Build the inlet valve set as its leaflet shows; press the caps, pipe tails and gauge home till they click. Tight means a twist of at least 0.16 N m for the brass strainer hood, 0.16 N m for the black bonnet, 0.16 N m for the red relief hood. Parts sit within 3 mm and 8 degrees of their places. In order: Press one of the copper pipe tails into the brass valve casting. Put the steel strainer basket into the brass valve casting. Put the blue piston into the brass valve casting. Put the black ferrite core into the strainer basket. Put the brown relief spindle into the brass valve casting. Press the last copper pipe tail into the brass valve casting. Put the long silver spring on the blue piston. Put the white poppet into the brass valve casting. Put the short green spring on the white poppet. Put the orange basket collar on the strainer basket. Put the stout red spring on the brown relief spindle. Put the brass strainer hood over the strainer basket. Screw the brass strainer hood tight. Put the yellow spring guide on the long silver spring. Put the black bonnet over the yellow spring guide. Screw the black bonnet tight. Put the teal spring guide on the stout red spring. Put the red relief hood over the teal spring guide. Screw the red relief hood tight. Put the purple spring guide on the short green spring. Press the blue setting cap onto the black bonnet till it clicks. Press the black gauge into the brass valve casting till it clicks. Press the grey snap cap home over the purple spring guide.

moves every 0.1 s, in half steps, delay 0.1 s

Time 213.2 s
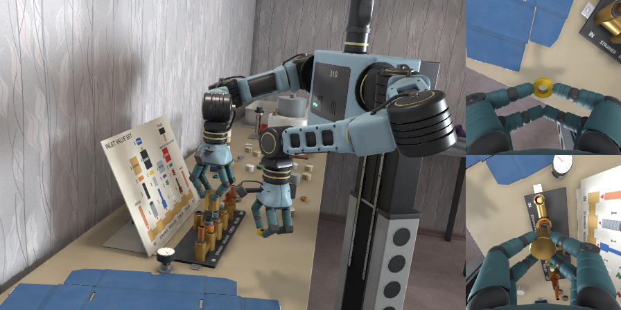C514 R492592521500600501409500540017t519483629i519516630m481515629r481485629e497539598 L527602482500600500472499596021t519518609i519481609m481493609r481507609e577523431

Ri502462474m502464475r503535477
Ri502462474m502464475r503535477
Ri502462474m503464475r503535477
Ri503462474m503464475r503535477
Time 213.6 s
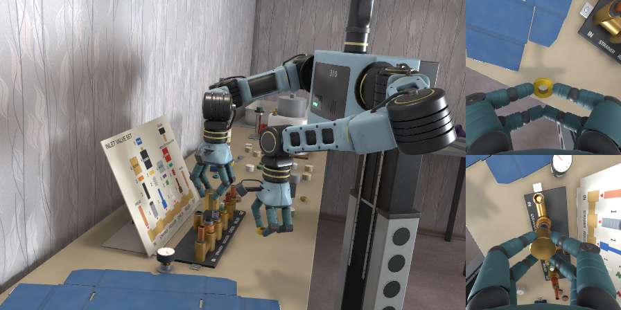C514 R492592521500600500409500540017t519483629i519516630m481515629r481485629e498539597 L527602483500600500472500596021t519518609i519481609m481493609r481507609e578523431

Ri503462474m503464475r503535477
Ri503462474m503464475r503535477
R502498504i503462474m503464475r503535477
Rt498523490i503462474m503464475r503535477
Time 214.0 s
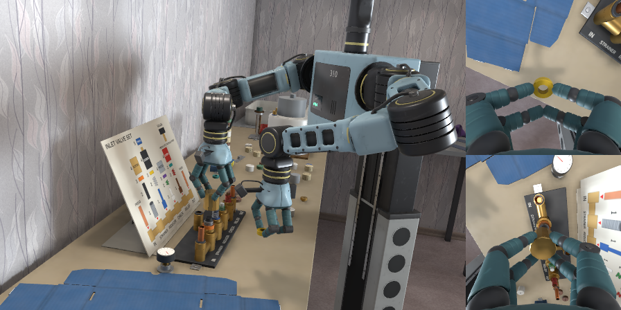C514 R492592521500600500409500540017t519483629i519516630m481515629r481485629e498539597 L527602483500600500472500596021t519518609i519481609m481493609r481507609e578523431

Ri503462474m503464475r503535477
Ri503462474m503464475r503535477
Ri503462474m503465475r503535477
Rt498522490i503463475m503465476r503534478
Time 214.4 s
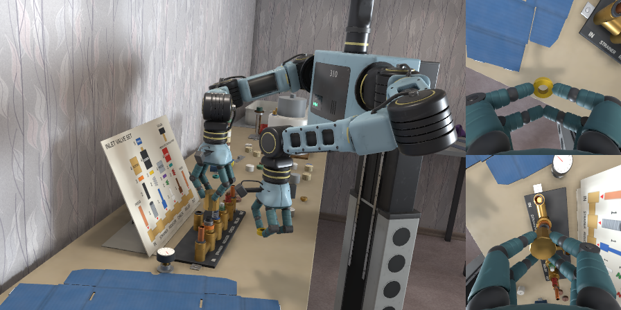C514 R492592521500600501409500540017t519483630i519516630m481514629r481485629e498539597 L527602483500600500472500596021t519518609i519481609m481493609r481507609e578523431

R500502500500500502500i503463475m503466477r503534478
R496508496500498504500i503463475m503466477r503534478
R496512496i503463475m503466477r503534478
R498514498i503463476m503466477r503534479
R500510500i503464476m503466477r503534479
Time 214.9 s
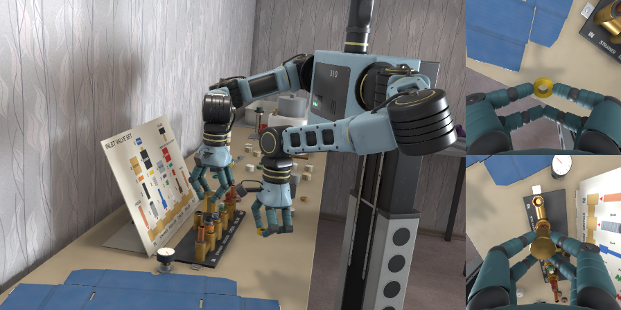C514 R491594520499600501408499540017t519483630i519516630m481514629r481485629e498539596 L527602483500600500472500596021t519518609i519481609m481493609r481507609e578523431

Ri503464476m503466478r503534479
Ri503464476m503466477r503534478
Rt498521490i503464476m503466477r503534478
Ri503464477m503466478r503534479
Ri503464476m503466477r503534478
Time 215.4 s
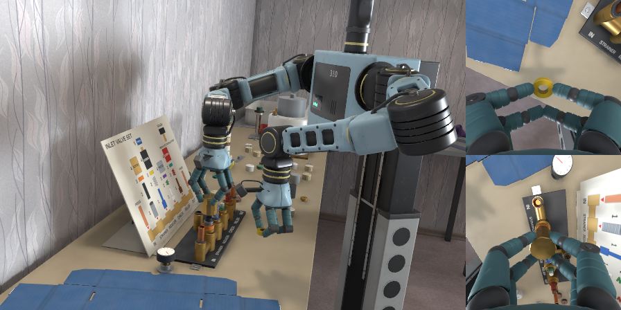C514 R491595520499600501408498540017t519483630i519516630m481514629r481485629e498540596 L527602483500600500472500596021t519518609i519481609m481493609r481507609e578523431

Rt498522490i503464476m503466477r503534478
Ri503464476m503466477r503534478
Ri503463476m503466477r503534478
Ri503464476m503466477r503534478
Ri503464476m503466477r503534478
Ri503464476m503466477r503534478
Ri503464476m503466477r503534478
Ri503464476m503466477r503534478
Ri503464476m503466477r503534478
R502502504i503464476m503466477r503534478
R502506504i503464476m503466477r503534478
R502508506i503464476m503466477r503534478
R502510506i503464476m503466477r503534478
R502510504i503464476m503466477r503534478
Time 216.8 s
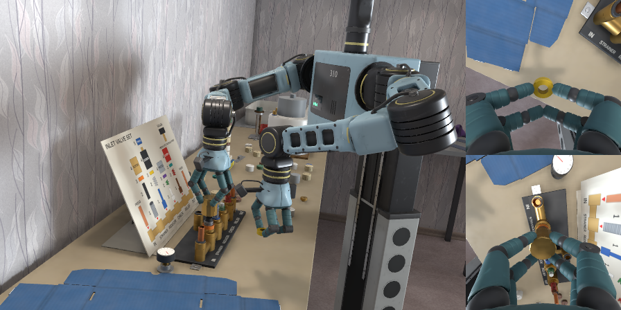C514 R491596520499600501408498540017t519483630i519516630m481514629r481485629e498540597 L527602483500600500472500596021t519518609i519481609m481493609r481507609e578523431

R502512504i503464476m503466477r503534478
R500512502i503464476m503466477r503534478
R500512502i503464476m503466477r503534478
R500512502i503464476m503466477r503534478
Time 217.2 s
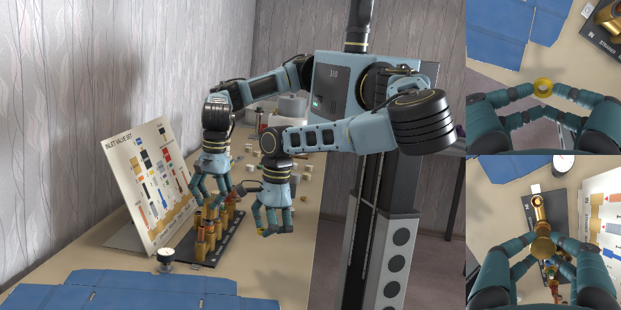C514 R491598521499600501408498540017t519483630i519516630m481514629r481485629e498541597 L527602483500600500472500596021t519518609i519481609m481493609r481507609e578523431

R502514504i503464476m503466477r503534478
R502514504i503464476m503466477r503534478
R502514504i503464476m503466477r504534478
R502510502i503464476m503466477r504534478
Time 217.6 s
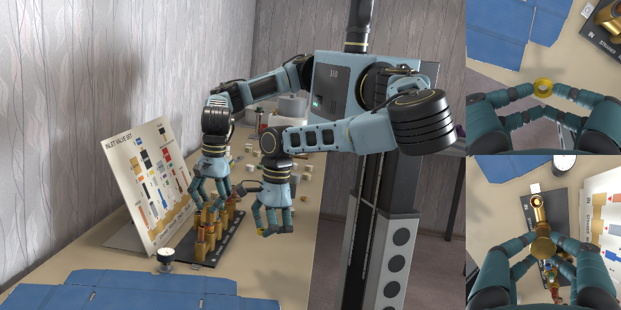C514 R491601521499600501408498540017t519483630i519516630m481514629r481485629e499542597 L527602483500600500472500596021t519518609i519481609m481493609r481507609e578523431

R502508502i503464476m503466477r504534478
R502506502500490500500i503464476m503466477r504534478
R502504502500474500500i503464476m503466477r504534478
R502504502500460500500i503464476m504466477r504534478
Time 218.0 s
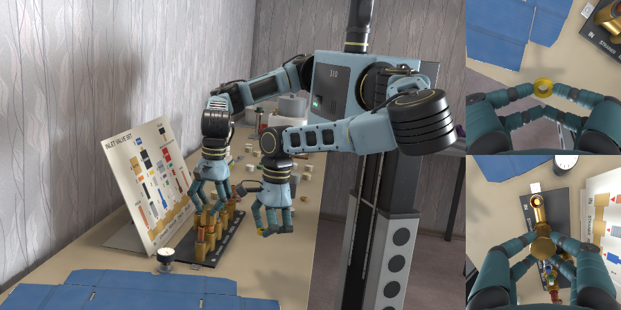C514 R491602521499600501406498535017t519483630i519516630m481514629r481485629e499542597 L527602483500600500472500596021t519518609i519481609m481493609r481507609e578523431

R502504502500452500500i504464476m504466477r504534478
R502504502500450500500i504464476m504466477r504534478
R502504504500450500500i504464476m504466477r504534478
R500504504500450500500i504464476m504466477r504534478
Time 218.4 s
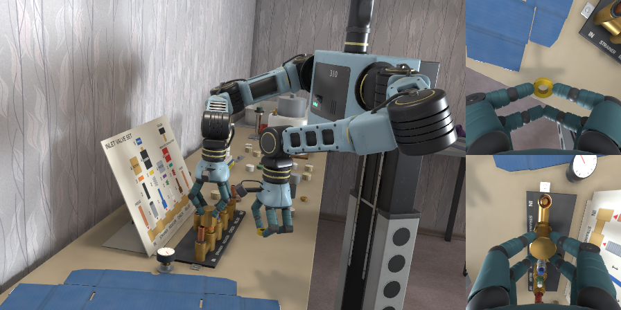C514 R491603521499600501400499510017t519483630i519516630m481514629r481485629e499542597 L527602483500600500472500596021t519518609i519481609m481493609r481507609e578523431

R500504502498450500500i504464476m504466477r504534478
R500506502498460500500i504464476m504466477r504534478
R502508502500474500500i504464476m504466477r504534478
R502510504i504464476m504466477r504534478
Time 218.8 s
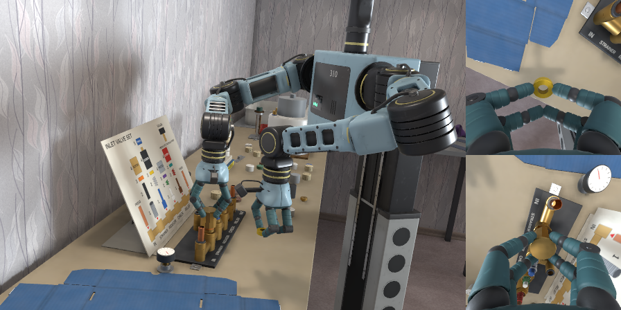C514 R491604521499600500401499487017t519483630i519516630m481514629r481485629e498541597 L527602483500600500472500596021t519518609i519481609m481493609r481507609e578523431

R502510502i504464476m504466477r504534478
Ri504464476m504466477r504534478
R502504502i504464476m504466477r504534478
Ri504464476m504466477r504534478
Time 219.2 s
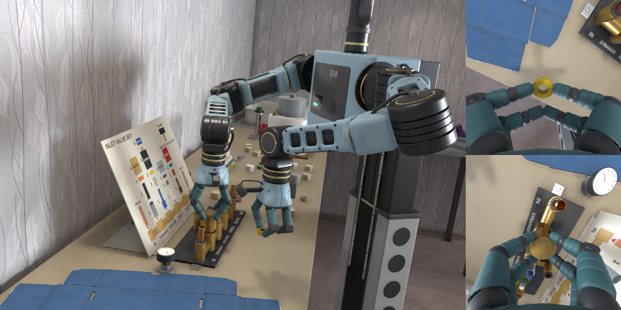C514 R491606520499600500401499485017t519483630i519516630m481514629r481485629e499542596 L527602483500600500472500596021t519518609i519481609m481493609r481507609e578523431

Ri504464476m504466477r504534478
Ri504464476m504466477r504534478
Ri504464476m504466477r504534478
Ri504464476m504466477r504534478
Ri504464476m504466477r504534478
R502500504500502500500i504464476m504466478r504534478
R502500504500530500500i504464476m504466478r504534478
R502500504500570500500i504464476m504466477r504534478
R502500504500606500500i504464476m504466477r504534478
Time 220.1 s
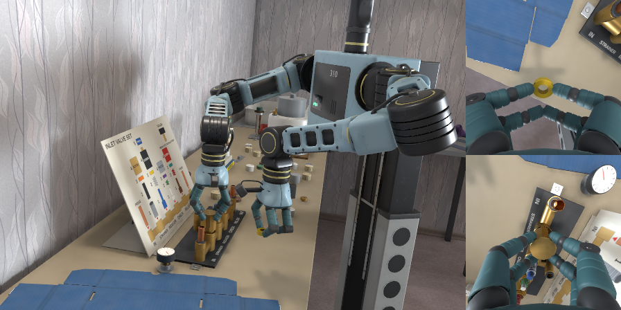C514 R491606520499600500400499497017t519483630i519516630m481515629r481485629e499542596 L527602483500600500472500596021t519518609i519481609m481493609r481507609e578523431

R502500504500628500500i504464476m504466477r504534478e512526498
R502500504500636500500i504464476m504466478r504534478
R502500504498640500500i504464476m504466478r504534478
R500500504498640500500i504464476m504466478r504534478
